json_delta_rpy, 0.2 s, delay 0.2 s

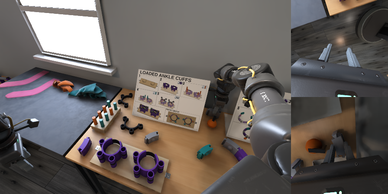R 445 -737 50, 0 0 -100, 66 -75 0, 28. L 542 211 186, 0 0 -100, -98 -17 0, 47. Head -30 40. Camera 124 -43 687, 66 -38 -64, -50 -87 0

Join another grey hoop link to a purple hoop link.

{"right": {"position": {"x": 0.2, "y": -0.1, "z": 43.7}, "grip": 0.00}}
